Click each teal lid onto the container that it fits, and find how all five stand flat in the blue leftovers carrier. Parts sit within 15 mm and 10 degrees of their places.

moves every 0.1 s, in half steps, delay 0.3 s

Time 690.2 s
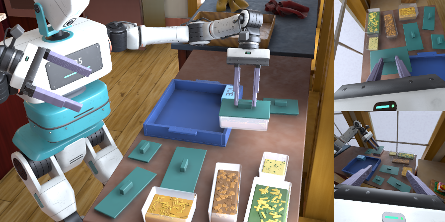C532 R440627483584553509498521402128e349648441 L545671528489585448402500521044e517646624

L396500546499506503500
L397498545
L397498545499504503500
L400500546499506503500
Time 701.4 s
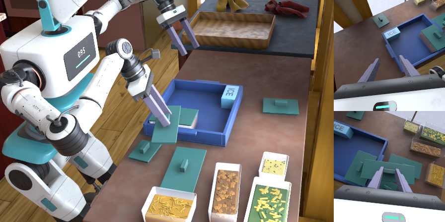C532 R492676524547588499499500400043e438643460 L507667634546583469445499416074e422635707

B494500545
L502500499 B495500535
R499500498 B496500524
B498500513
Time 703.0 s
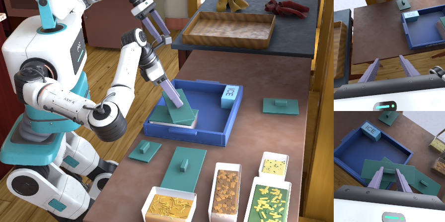C532 R500676541546588509519500402043e450644466 L484667663552583481467499406074e389636713

R532500402497516499500
R532502402498516501500
R532502402500516500500
R532502402499516498500
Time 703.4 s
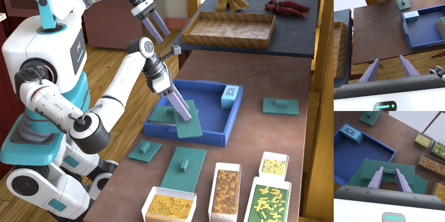C532 R507677520547588504508500400043e440645456 L484667663552583481467499406074e389636713

R532502402499518498500
R532502402499518498500
R533500404500516500500
R530502407500514500500
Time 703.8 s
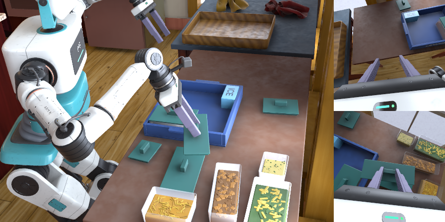C532 R514677499547588498496500400043e432645450 L484667663552583481467499406074e389636713

R525516425497510499500
R518530443497508499500
R510534469
R504526489
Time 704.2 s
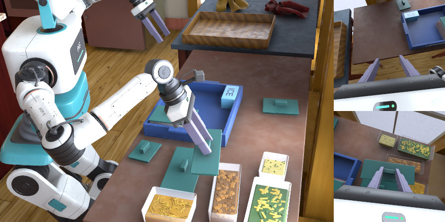C532 R521678478546589493484501401043e429645448 L484667663552583481467499406074e389636713

R499516498
hold
hold
hold
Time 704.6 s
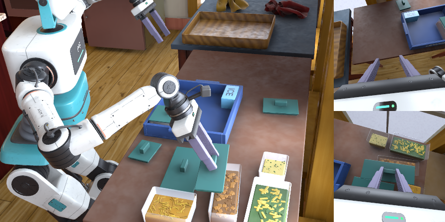C532 R523684473546588491482500402043e427647447 L484667663552583481467499406074e389636714

R508498490
R518500476
R528504461e505492502
R533508452e508492503
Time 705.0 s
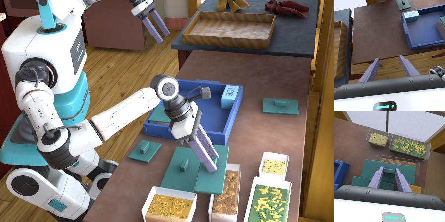C532 R523685472546588491482499402043e427647447 L484667663552583481467499406074e389636713

R529518458e503502503
R520528471e501508502
R510530484499500498500e496512500
R503528497
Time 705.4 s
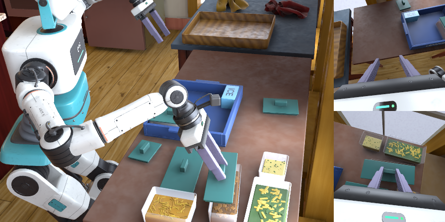C532 R530687463546589492482500402043e429646448 L484667663552583481467499406074e389636714

R498526501
R496526500
R496538500
R496546500
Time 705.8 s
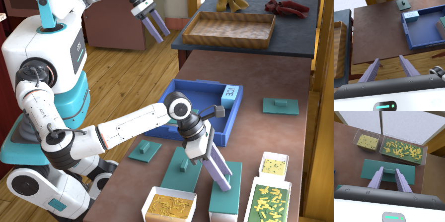C532 R531692461547588491482500402043e428648448 L484667663552583481467499406074e389635713

R496548500
hold
hold
hold
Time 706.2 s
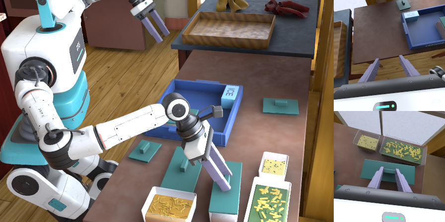C532 R531692461548587491482500402043e428648448 L484667663553583481467499406074e389635713

R494532501
R494518501
R495496503
R495470503
R495434509
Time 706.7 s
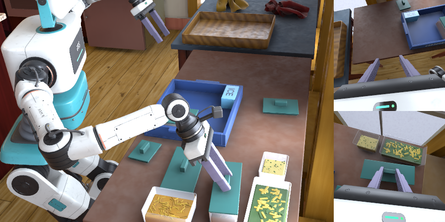C532 R531692461549587491482500402043e427648447 L484667663552583481467499406074e389635713

R496408520
R491406542
R485418562
R478438583
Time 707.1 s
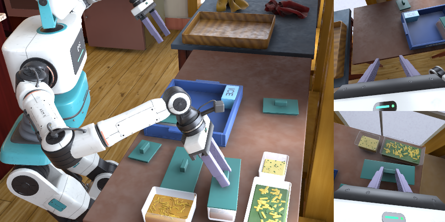C532 R530683462546588491482500402043e430645449 L484667663552583481467499406074e389635714

R475460595502502499500
R474480602
R473492605500502500500e532490523
R473498605499504498500
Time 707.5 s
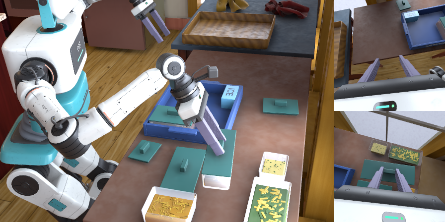C532 R526667477546588491482500402043e436641452 L484667663552583481467500406074e389635714

R473500605
R472500607502502499500
R472500607e542476544
R473498605500502500500e538454544
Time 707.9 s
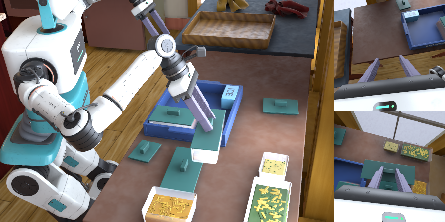C532 R520666499547588489479500402043e444640458 L484667663552583481467500406074e389636713

R473498605500504500500e535442548
R473498605e535442557
R473498605502502499500e534446564
R473498605502502499500e533450571
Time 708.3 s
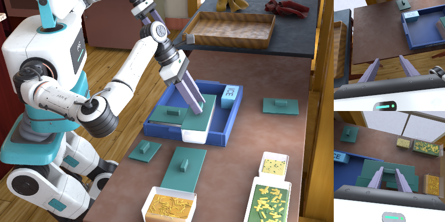C532 R514666522547587488477500403043e452632469 L484667663552583481467500406074e389636713

R473498605500502500500e531458578
R471498606500502500500e524450586
R471500606501502497500e521462589
R473498605501502497500e515462594
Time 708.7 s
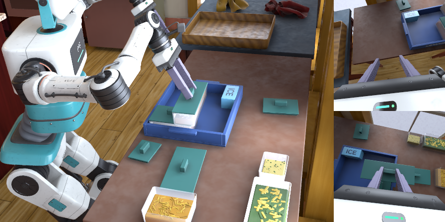C532 R508666545547587488475500403043e460621485 L484667663552583481467500406074e389636713

R473498605500502500500e508462598
R473498605500502500500e502472600
R474502602502502499500
R479518584
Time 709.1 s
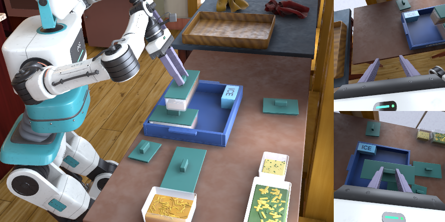C532 R502666568547587486473499404043e463612506 L484667663552583481467500406074e389636713

R485532562
R491538533
R497530512
R499516503
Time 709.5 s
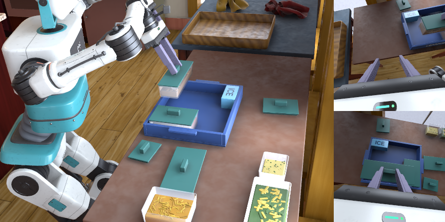C532 R497668588547587486471500404043e463612524 L484667663552583481467500406074e389636713

hold
hold
R499500498
hold
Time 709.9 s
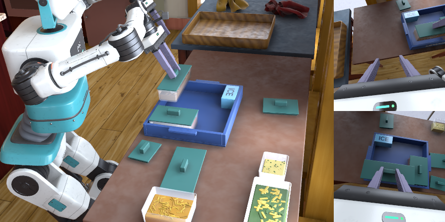C532 R496674591547587486472500404043e463614525 L484667663552583481467499406074e389636713

R500498500
hold
hold
R500506500
R500514500
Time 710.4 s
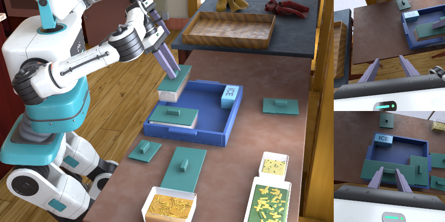C532 R496674591547587486472500404043e463614525 L484667663552583481467499406074e389636713

R500518500
R500520500
R500530500
R500540500
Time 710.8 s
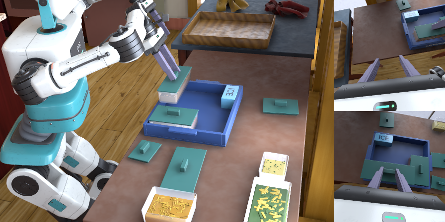C532 R496676591547587486472500404043e464615525 L484667663552583481467499406074e389636713

R500544500
R497542499
R498534501
R500524500
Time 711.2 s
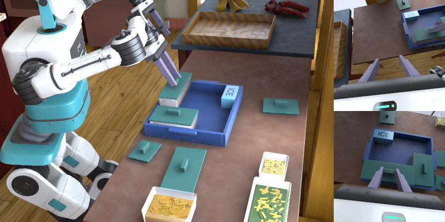C532 R496685591547587486472500404043e465619526 L484667663552583481467499406074e389636713

R500510500
hold
hold
R500502500500500500530
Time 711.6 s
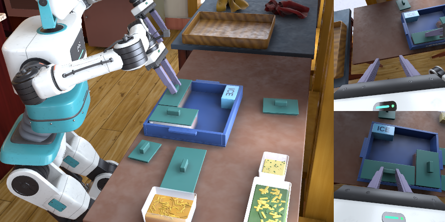C532 R496690591547587486472500404043e466622526 L484667663552583481467499406074e389636713

hold
hold
hold
hold
hold
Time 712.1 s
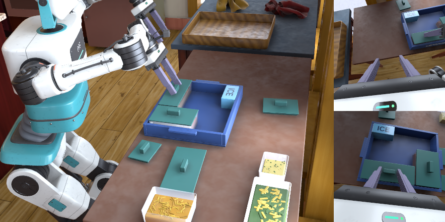C532 R496690591547587486472500404073e466622526 L484667663552583481467499406074e389636713

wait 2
R500488500
R499472498
R500452496
R500440487
R503436459
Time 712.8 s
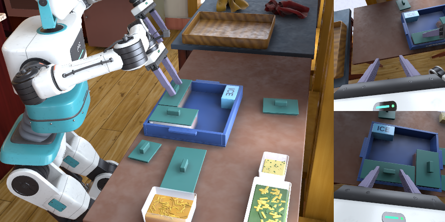C532 R496688591547587486472500404073e465621526 L484667663552583481467499406074e389636713

R504444432499500498500
R506466412
R505488401498500496500
R505498396
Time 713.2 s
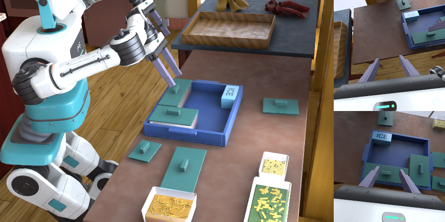C532 R496676585548587486472500404073e464614517 L484667663552583481467499406074e389636714

R505500396498498496500
R505500396
R505500396497500497500
R507500396497500497500e456504408
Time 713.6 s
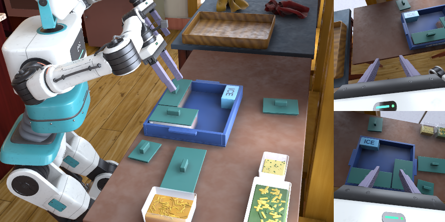C532 R498673564550585486472501404073e461614495 L484667663552583481467499406074e389636713

R505500396
R505500396499500498500
R506500398498498496500
R506500398498498496500
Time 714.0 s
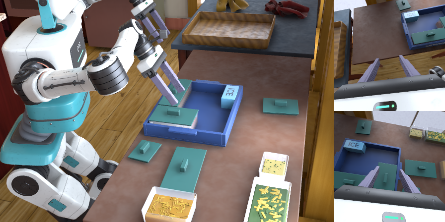C532 R499673541552584486474500404073e452616473 L484667663552583481467499406074e389636714

R505500396498500496500
R505504396497500497500
R506510398497500497500
R505532410498500496500
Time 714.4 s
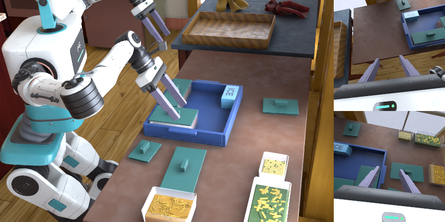C532 R500673518555583487475501403073e437623455 L484667663552583481467499406074e389636713

R504552423
R502564453e457524478
R502566479
R500552496
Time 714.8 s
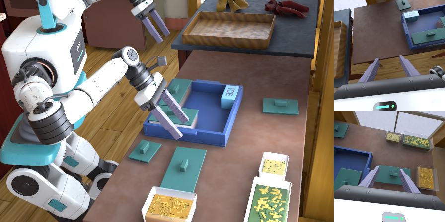C532 R502678498557581486475500403073e421631444 L484667663552583481467499406074e389636714

R500534500
R500516500
hold
hold
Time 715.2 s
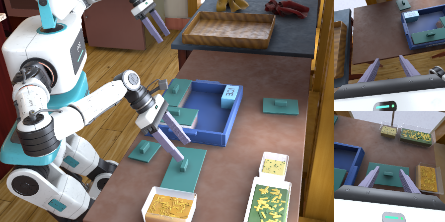C532 R502690493557581485475500403073e418634443 L484667663552583481467499406074e389636714

hold
R500510500
R500522500
R500536500500498500500
